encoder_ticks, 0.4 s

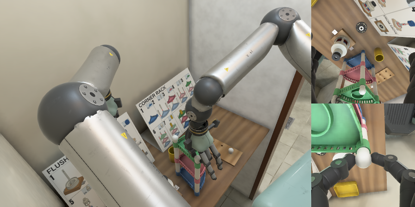R joints 118 11 -106 116 -68 20 8, 403 3 276, -1 0 -100, -99 -13 1, 18, tips 0 -19 143, 23 77 145, 0 17 145, -23 86 142. L joints 130 15 -139 74 -67 47 -71, 633 204 376, -1 0 -100, 85 -52 -1, 126, tips 0 76 145, 23 -74 147, 0 -74 147, -23 -74 147. Torso joints 799. Base. Camera 80 309 916, 68 -36 -64, -55 -83 -12
3391,2177,844,3373,1269,2280,2134,18,0,-19,143,23,77,145,0,17,145,-23,86,142,3532,2219,471,2887,1281,2584,1245,126,0,76,145,23,-74,147,0,-74,147,-23,-74,147,799,0,0,2048

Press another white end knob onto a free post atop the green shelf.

3390,2178,843,3374,1269,2279,2134,27,0,-23,143,23,82,143,0,22,145,-23,90,139,3532,2219,471,2887,1281,2584,1245,126,0,76,145,23,-74,147,0,-74,147,-23,-74,147,799,0,0,2048
